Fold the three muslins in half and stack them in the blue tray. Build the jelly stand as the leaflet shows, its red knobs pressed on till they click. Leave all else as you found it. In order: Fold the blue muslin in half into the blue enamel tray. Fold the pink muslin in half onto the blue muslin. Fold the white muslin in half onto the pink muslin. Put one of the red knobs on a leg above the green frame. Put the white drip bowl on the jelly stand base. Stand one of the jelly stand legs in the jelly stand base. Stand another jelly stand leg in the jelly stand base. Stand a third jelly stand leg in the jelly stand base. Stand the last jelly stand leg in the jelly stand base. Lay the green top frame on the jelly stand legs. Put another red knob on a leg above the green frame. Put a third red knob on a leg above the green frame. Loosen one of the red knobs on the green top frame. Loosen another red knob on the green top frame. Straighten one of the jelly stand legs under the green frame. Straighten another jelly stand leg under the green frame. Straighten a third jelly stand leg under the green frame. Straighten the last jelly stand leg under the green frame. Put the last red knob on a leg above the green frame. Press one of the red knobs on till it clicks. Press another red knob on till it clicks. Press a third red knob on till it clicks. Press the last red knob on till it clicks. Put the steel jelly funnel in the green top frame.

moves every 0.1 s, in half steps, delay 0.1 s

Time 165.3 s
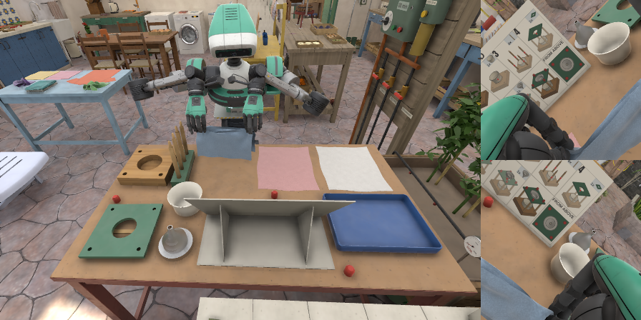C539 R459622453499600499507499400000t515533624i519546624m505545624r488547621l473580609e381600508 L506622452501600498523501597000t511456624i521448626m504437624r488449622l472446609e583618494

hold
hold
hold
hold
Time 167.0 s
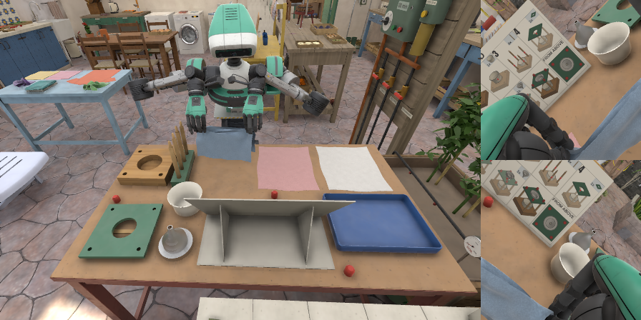C539 R459622453499600499507499400000t515533624i519546624m505545624r488547621l473580609e381600508 L506622452501600498523501597000t511456624i521448626m504437624r488449622l472446609e583618494

hold
B501504500
B503513499
R502498499 B506524499
L508500499 B508534500
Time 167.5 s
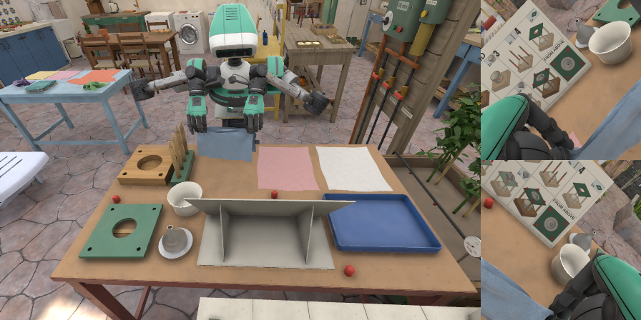C539 R462622452500600499507499400000t515533624i519546624m505545624r488547621l473580609e386600507 L509622451501600498523501597000t511456624i521448626m504437624r488449622l472446609e588618492

B510543500
B512552500
B514559499
B515564499
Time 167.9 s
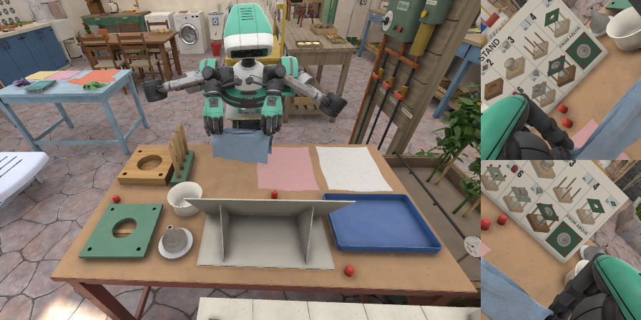C539 R480622448500600499507499400000t515533624i519546624m505545624r488547621l473580609e399600504 L526622447501600498523501597000t511456624i521448626m504437624r488449622l472446609e601618489

B515568499
B516570500
B516571500
B517570500
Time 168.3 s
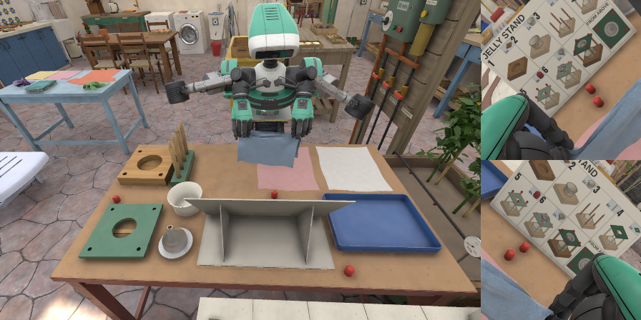C539 R511622440499600499507499400000t515533624i519546624m505545624r488547621l473580609e433600495 L558622439501600498523501597000t511456624i521448626m504437624r488449622l472446609e635618480

B516568499
B515564499
B513558499
B512551500
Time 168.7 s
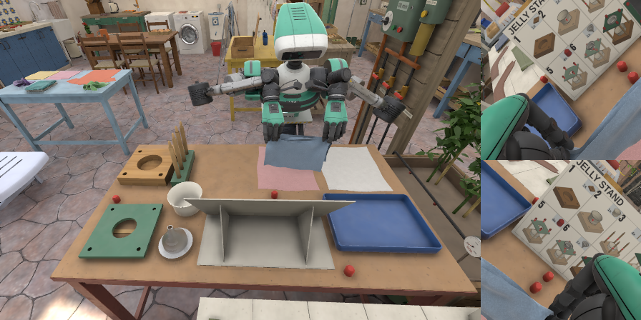C539 R537622433499600499506499400000t515533624i519546624m505545624r488547621l473580609e459600489 L584622431500600499523501597000t511456624i521448626m504437624r488449622l472446609e661618473

B510543500
B508534500
B505524500
B503513500
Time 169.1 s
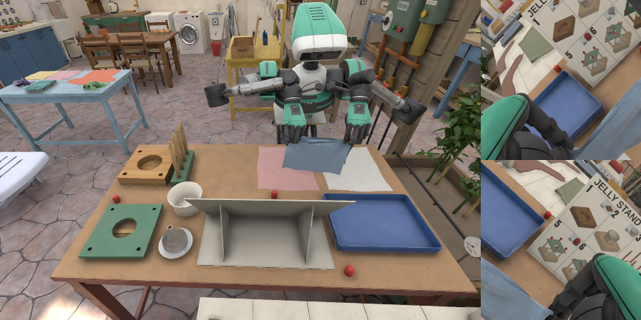C539 R552622429499600499506499400000t515533624i519546624m505545624r488547621l473580609e474600485 L599622428500600499523501597000t511456624i521448626m504437624r488449622l472446609e676618469

hold
hold
hold
hold
